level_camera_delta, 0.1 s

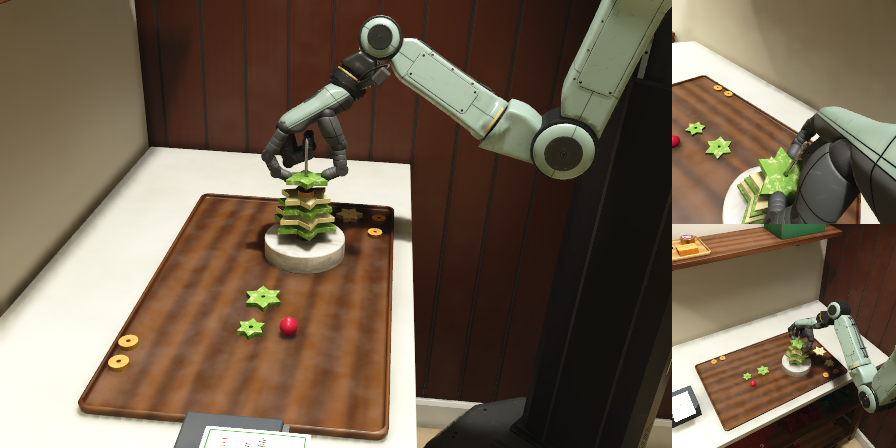R -31 479 1040, 4 96 -26, -100 1 -8, 30, tips 21 23 131, 22 89 131, 8 54 76, -14 51 67. Base. Camera 624, 2 47 88, 100 -4 0

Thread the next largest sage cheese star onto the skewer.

R499513500500500500485t500506499i501495499m500500500r500500501 B500500500
